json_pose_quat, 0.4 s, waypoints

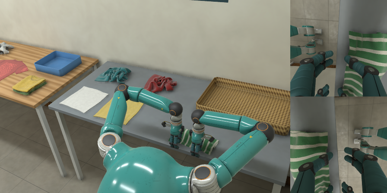R 407 -78 28, 0 1 -100, -100 -1 0, 28, tips 0 -23 146, 12 22 147, -12 22 147. L 416 45 29, 0 0 -100, 100 2 0, 28, tips 0 23 145, 12 -22 147, -12 -21 146. Base. Camera -627 -489 1153, 68 47 -56, 50 -86 -10
{"right": {"position": [0.407, -0.078, 0.028], "rotation": [0.002, -0.710, 0.704, 0.003], "gripper": 0.028, "thumb": [0.000, -0.023, 0.146], "index": [0.012, 0.022, 0.147], "middle": [-0.012, 0.022, 0.147]}, "left": {"position": [0.416, 0.045, 0.029], "rotation": [0.001, 0.701, 0.713, -0.001], "gripper": 0.028, "thumb": [0.000, 0.023, 0.145], "index": [0.012, -0.022, 0.147], "middle": [-0.012, -0.021, 0.146]}, "base": [0.000, 0.000, 0.000]}

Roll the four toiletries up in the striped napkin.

{"right": {"position": [0.408, -0.077, 0.035], "gripper": 0.031, "thumb": [0.000, -0.026, 0.146], "index": [0.012, 0.025, 0.147], "middle": [-0.012, 0.024, 0.147]}, "left": {"position": [0.417, 0.049, 0.036], "gripper": 0.029, "thumb": [0.000, 0.024, 0.145], "index": [0.012, -0.023, 0.147], "middle": [-0.012, -0.023, 0.146]}}
